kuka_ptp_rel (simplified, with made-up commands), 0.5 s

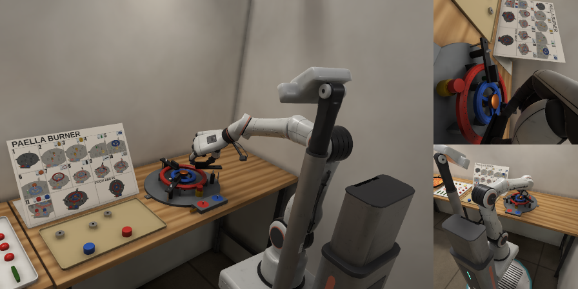R joints 7 -15 124 36 45 -129, 576 32 120, 54 -21 -82, 38 93 0, 23, tips 21 35 176, 22 95 178, 9 64 89, -14 61 80, -31 59 72. Torso joints 301. Base. Camera -480 796 760, 72 -57 -39, -58 -81 12

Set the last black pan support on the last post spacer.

PTP_REL {A1 0.01, A2 0.77, A3 0.46, A4 0.00, A5 0.45, A6 -2.57}
GRIP(7.8)
